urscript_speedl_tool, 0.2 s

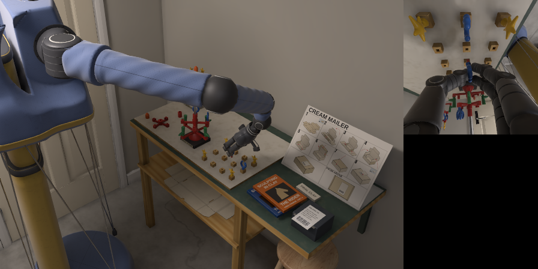R 130 1201 1614, -43 83 36, -77 -13 -63, 0, tips 0 -8 176, 15 8 178, -15 11 178. Base. Camera 1300, 0 57 82, 100 1 0

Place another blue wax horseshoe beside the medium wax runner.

speedl(in_tool([-0.151, 0.043, -0.012, 0.44, 0.40, 1.11]), a=5)
rq_move(254)
set_thumb([0.000, -0.021, 0.012])
set_index([0.000, 0.013, 0.009])
set_middle([0.000, 0.010, 0.003])
set_base([0.000, 0.000, 0.00])
